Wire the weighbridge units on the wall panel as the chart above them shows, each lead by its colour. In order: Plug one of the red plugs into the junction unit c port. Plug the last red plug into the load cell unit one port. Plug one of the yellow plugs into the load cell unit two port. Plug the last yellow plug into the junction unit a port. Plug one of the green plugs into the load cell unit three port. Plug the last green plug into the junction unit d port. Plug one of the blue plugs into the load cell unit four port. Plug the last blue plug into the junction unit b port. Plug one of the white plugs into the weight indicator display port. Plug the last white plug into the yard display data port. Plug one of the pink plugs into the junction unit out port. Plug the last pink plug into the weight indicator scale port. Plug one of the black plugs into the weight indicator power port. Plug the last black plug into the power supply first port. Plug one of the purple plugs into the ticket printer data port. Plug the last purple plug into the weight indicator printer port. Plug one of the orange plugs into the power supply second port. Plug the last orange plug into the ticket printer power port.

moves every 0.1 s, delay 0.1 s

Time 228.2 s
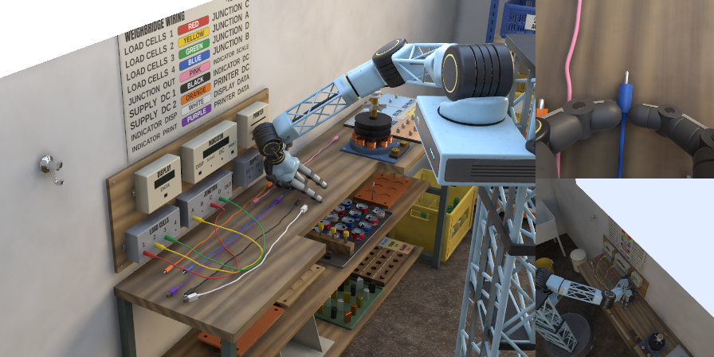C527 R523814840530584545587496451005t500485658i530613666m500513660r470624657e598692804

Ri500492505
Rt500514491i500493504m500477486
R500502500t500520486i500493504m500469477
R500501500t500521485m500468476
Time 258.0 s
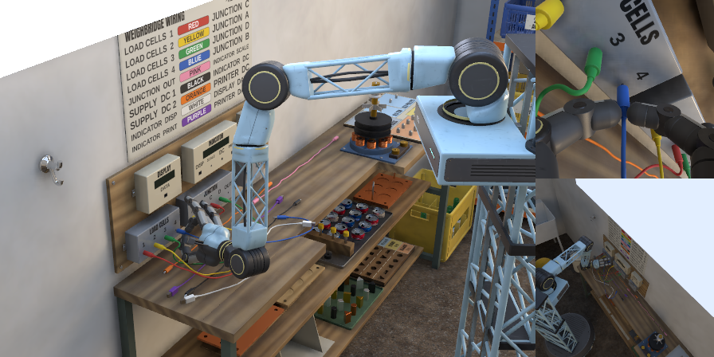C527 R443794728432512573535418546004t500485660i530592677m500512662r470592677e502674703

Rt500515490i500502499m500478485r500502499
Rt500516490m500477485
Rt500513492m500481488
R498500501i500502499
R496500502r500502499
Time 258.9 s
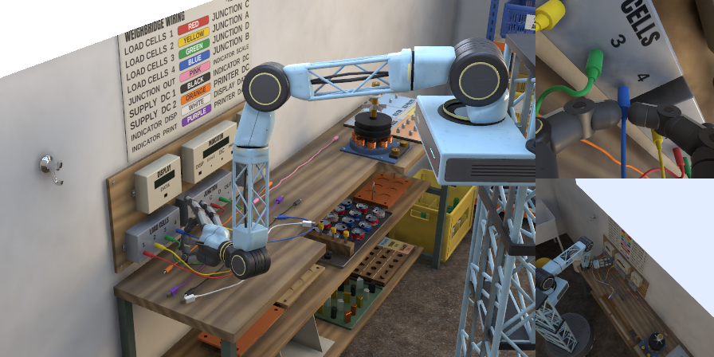C527 R442794728432512572535418546004t500485659i530593676m500512662r470594677e502674703

R492499506t500522485m500467475
R493500506t500524483m500465472
R494500505
hold
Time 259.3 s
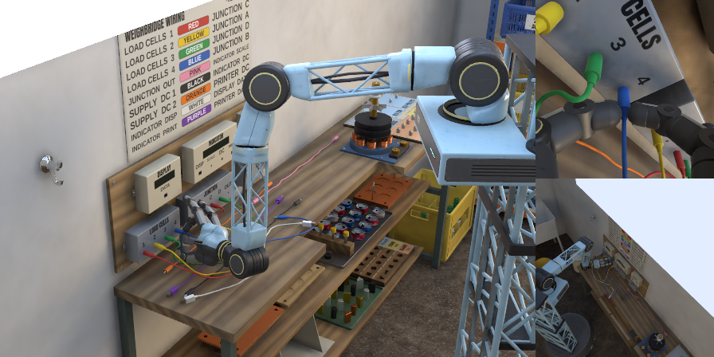C527 R441794728432512572535418546005t500485659i530594676m500513661r470594676e502674703

hold
Rt500515490m500476485
R496500504t500503498m500495498
R498500503t500499500m500500501
Rm500501500
Rt500498500
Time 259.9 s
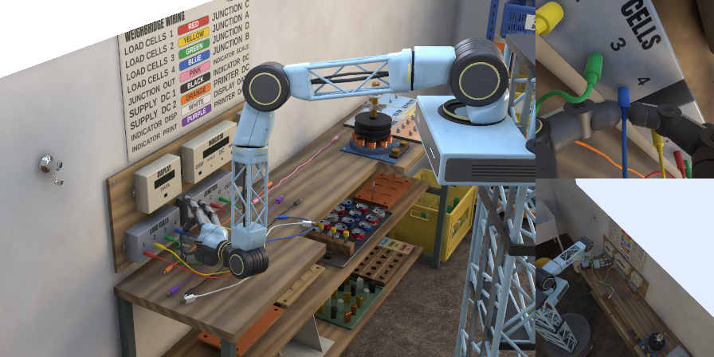C527 R441794728432511572535418546005t500484659i530594676m500513661r470594676e502674703

Rm500502500
Rt500495501m500505501
Rt500495500i500514493m500506500r500514493
Ri500520489m500504499r500517491
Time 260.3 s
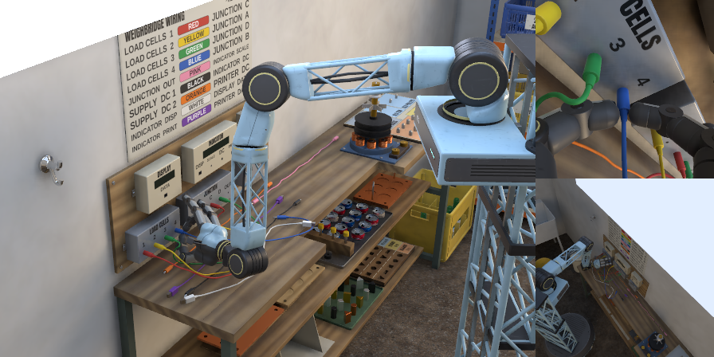C527 R441794729432511572535418546009t500482659i530594676m500515661r470594676e502674703

Rt500499499i500520488m500501499r500517490
Rt500502499i500516489m500499499r500516489
Ri500512491r500514490
Ri500508493r500511492
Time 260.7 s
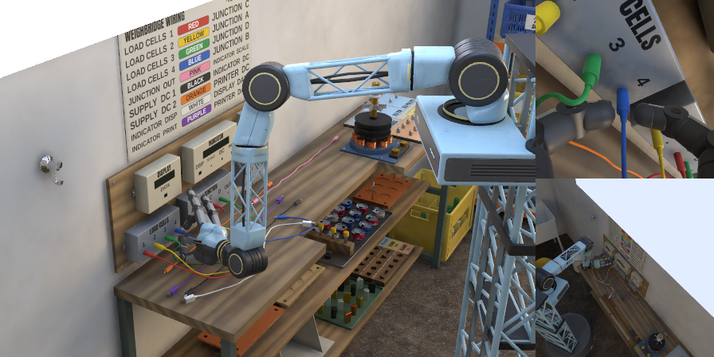C527 R441794729432511572535418546016t500479658i530616664m500518661r470613666e502674703

Rm500499500r500506495
Ri500503497
hold
R504498498r500502498
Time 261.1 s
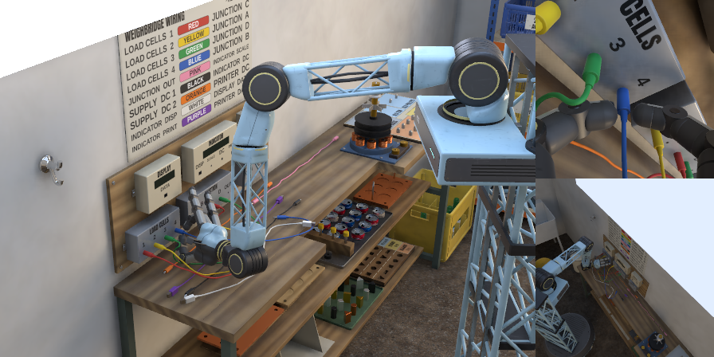C527 R441794729432511572535418546013t500481658i530620661m500517660r470623659e502674703

R512496495r500503497
R521493491i500505496
R527491490
R531487493498500499500i500503497
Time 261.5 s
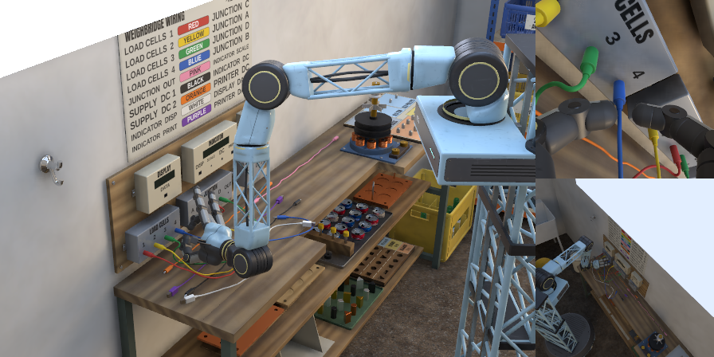C527 R445793727432512572535418546013t500481658i530622659m500517660r470622659e501673703

R535482503495499498500
R539479516491498496500i500499500
R542482529487497494500
R543488537484497493500e513454552
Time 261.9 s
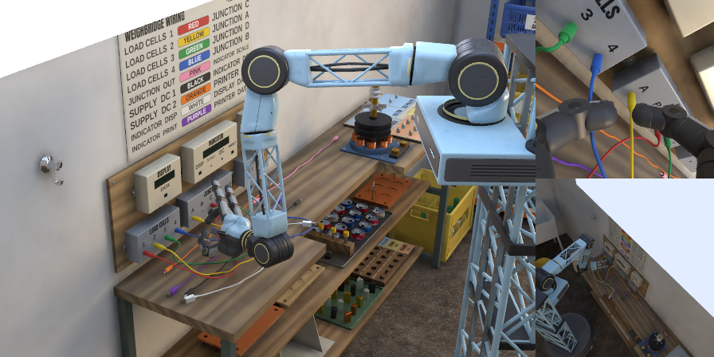C527 R459786727431519570531421552013t500481658i530625657m500517660r470622659e501662708

R544493540484496493500i500501500e518460557
R544496540484496493500i500500501e521464554
R544498540484496492500i500500501
R544498539484496492500
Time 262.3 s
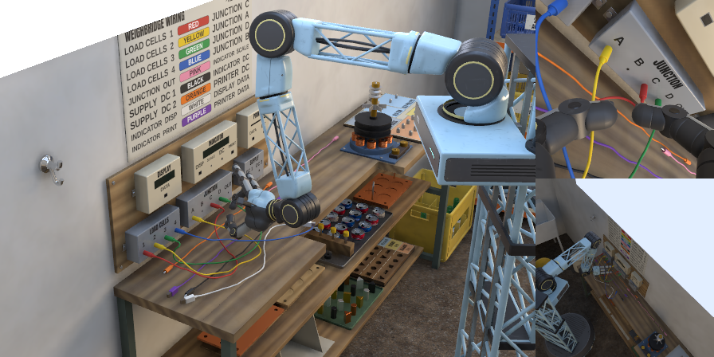C527 R476783742430539560521431570013t500481658i530626656m500517660r470622659e508646729

R544498540484496493500
R544498540484496493500
R544498540484496492500
R544499539483496492500
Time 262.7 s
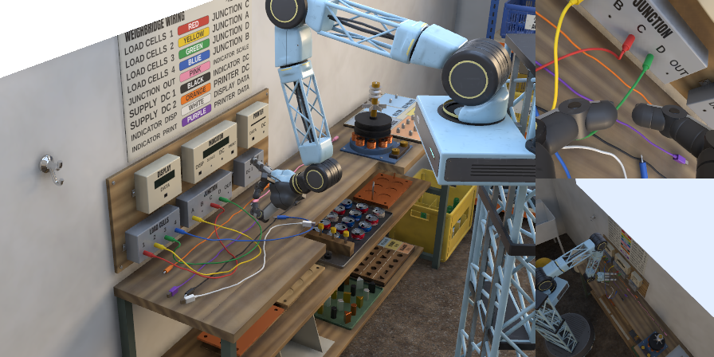C527 R494783758432558545510447584013t500481658i530623658m500517660r470622659e520633749

R543501540483496492500
R542506539483495493500
R539514537483495492500
R535523534483495492500
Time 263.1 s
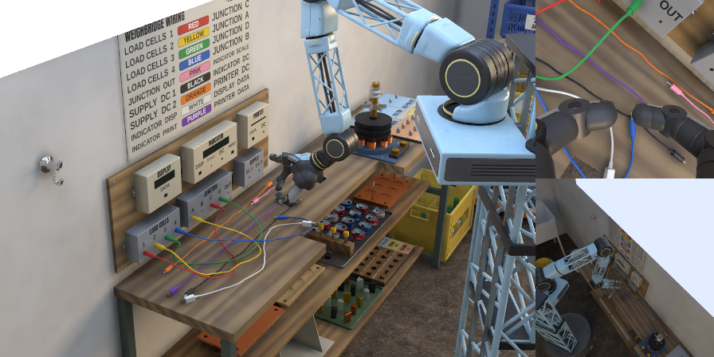C527 R511784773437573527501466594013t500481658i530623658m500517660r470622659e539621769

R526533528485496493500
R516539522487496494500
R502538516491497496500
R493532512
